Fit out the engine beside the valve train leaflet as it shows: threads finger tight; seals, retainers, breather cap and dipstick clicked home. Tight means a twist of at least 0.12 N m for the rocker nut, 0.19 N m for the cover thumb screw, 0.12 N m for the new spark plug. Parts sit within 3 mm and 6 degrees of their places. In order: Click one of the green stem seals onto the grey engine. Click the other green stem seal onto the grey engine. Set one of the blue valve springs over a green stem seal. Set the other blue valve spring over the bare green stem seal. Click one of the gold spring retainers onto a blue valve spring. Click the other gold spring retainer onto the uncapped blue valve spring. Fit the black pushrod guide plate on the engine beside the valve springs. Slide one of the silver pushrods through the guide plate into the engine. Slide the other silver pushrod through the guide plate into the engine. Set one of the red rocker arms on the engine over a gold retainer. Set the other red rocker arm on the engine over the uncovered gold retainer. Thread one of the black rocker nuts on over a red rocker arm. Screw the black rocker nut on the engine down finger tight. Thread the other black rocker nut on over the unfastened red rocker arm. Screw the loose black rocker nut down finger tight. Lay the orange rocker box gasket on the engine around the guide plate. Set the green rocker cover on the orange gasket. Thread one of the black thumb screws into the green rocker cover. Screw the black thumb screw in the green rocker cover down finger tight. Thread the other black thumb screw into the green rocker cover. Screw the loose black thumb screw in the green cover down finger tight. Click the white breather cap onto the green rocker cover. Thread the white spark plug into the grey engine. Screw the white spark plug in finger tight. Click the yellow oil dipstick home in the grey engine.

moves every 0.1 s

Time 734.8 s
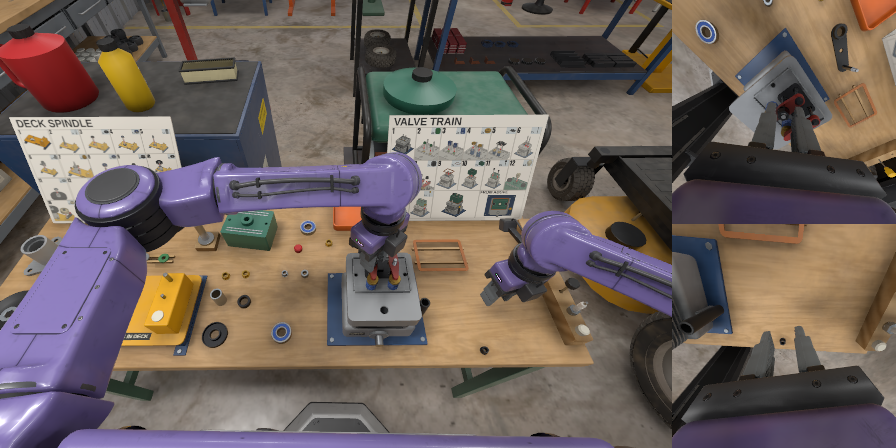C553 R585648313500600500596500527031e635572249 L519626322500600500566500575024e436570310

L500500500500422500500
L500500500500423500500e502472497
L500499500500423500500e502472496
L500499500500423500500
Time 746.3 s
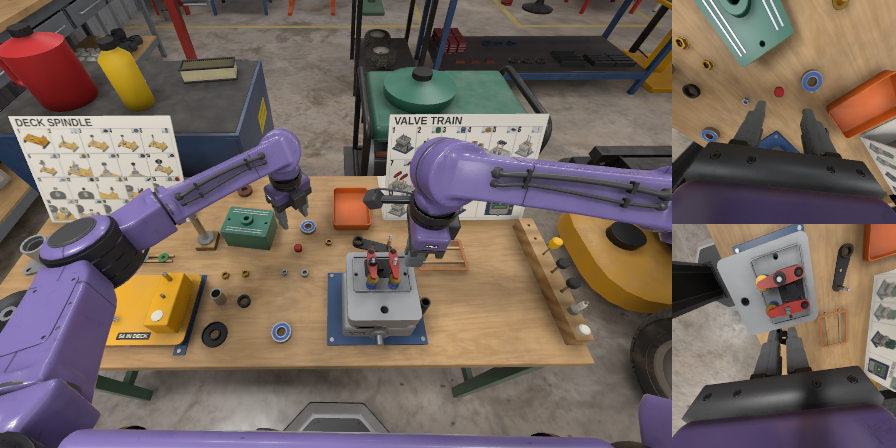C553 R535617320500600500504500600013e612555287 L474647364500600500574500567050e416589303

R481502510500483500500
R490511505500489500500
R496513503
R498510501
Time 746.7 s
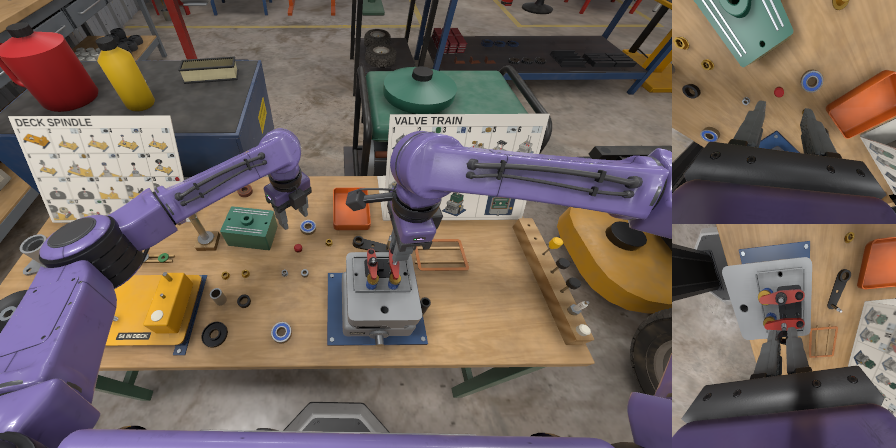C553 R530619322500600500489500599013e608556291 L474647364500600500574500567050e416589303

R499507500
hold
hold
hold
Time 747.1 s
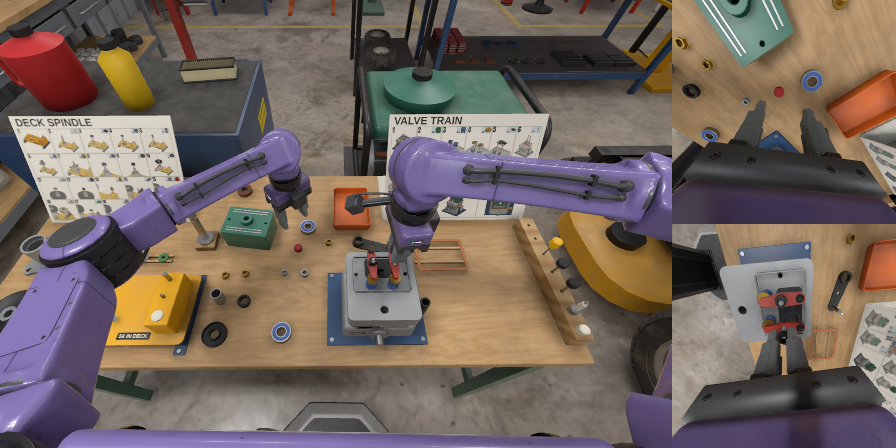C553 R530620322500600500488500599013e607557292 L474647364500600500574500567050e416589303

R501500500
Re502505500
hold
hold
hold
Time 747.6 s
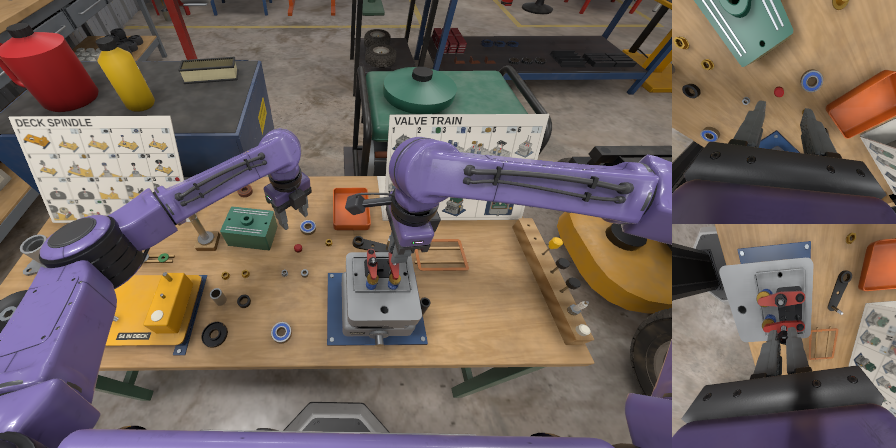C553 R530620322500600500488500599013e608558292 L474647364500600500574500567050e416589303

hold
R499501500
R499503499
R499504499
R499505499
